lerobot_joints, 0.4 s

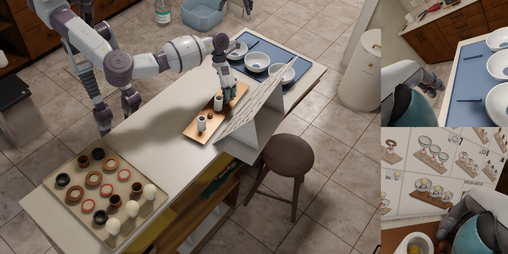R joints 95 -7 -88 76 37 -99 103, 711 290 42, -1 0 -100, 92 -39 -1, 20, tips 20 37 152, 34 78 154, 9 78 154. L joints 116 119 -93 137 56 -76 67, 382 612 194, 0 0 -100, -70 -71 0, 119, tips 22 14 152, 34 -130 153, 9 -130 155. Torso joints 489. Camera 1557 -551 1267, -50 38 -78, 60 80 0
{"right_j1.pos": 94.8, "right_j2.pos": -7.0, "right_j3.pos": -88.3, "right_j4.pos": 75.8, "right_j5.pos": 37.2, "right_j6.pos": -98.9, "right_j7.pos": 102.9, "right_grip.pos": 17, "right_thumb_x.pos": 20.4, "right_thumb_y.pos": 37.5, "right_thumb_z.pos": 151.9, "right_index_x.pos": 33.5, "right_index_y.pos": 77.9, "right_index_z.pos": 153.8, "right_middle_x.pos": 9.1, "right_middle_y.pos": 78.4, "right_middle_z.pos": 153.7, "left_j1.pos": 116.5, "left_j2.pos": 119.5, "left_j3.pos": -92.9, "left_j4.pos": 137.2, "left_j5.pos": 55.9, "left_j6.pos": -76.0, "left_j7.pos": 66.6, "left_grip.pos": 100, "left_thumb_x.pos": 21.9, "left_thumb_y.pos": 13.5, "left_thumb_z.pos": 151.6, "left_index_x.pos": 33.9, "left_index_y.pos": -130.1, "left_index_z.pos": 153.4, "left_middle_x.pos": 8.7, "left_middle_y.pos": -129.8, "left_middle_z.pos": 154.8, "t1.pos": 489.0}

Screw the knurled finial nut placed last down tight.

{"right_j1.pos": 96.0, "right_j2.pos": -3.8, "right_j3.pos": -89.8, "right_j4.pos": 79.9, "right_j5.pos": 37.8, "right_j6.pos": -92.3, "right_j7.pos": 95.7, "right_grip.pos": 15, "right_thumb_x.pos": 20.2, "right_thumb_y.pos": 38.2, "right_thumb_z.pos": 152.5, "right_index_x.pos": 33.5, "right_index_y.pos": 78.0, "right_index_z.pos": 153.8, "right_middle_x.pos": 8.6, "right_middle_y.pos": 77.2, "right_middle_z.pos": 152.5, "left_j1.pos": 116.5, "left_j2.pos": 119.4, "left_j3.pos": -92.8, "left_j4.pos": 137.3, "left_j5.pos": 55.8, "left_j6.pos": -76.1, "left_j7.pos": 66.7, "left_grip.pos": 100, "left_thumb_x.pos": 21.8, "left_thumb_y.pos": 13.6, "left_thumb_z.pos": 151.5, "left_index_x.pos": 33.1, "left_index_y.pos": -129.6, "left_index_z.pos": 153.3, "left_middle_x.pos": 8.7, "left_middle_y.pos": -129.9, "left_middle_z.pos": 154.8, "t1.pos": 489.0}
